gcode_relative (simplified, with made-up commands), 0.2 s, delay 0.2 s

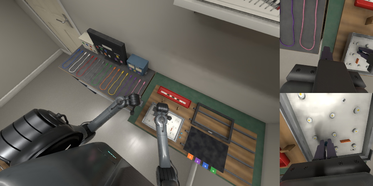R 396 -12 49, 0 0 -100, -100 -10 0, 11. L 373 161 120, 25 3 -97, 10 -100 0, 0. Base. Camera 206 32 868, 30 21 -93, 58 -82 0

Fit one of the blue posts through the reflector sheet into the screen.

T1 G91 G1 X0.7 Y0.4 Z6.5 A0.0 B0.0 C0.0 S0.0
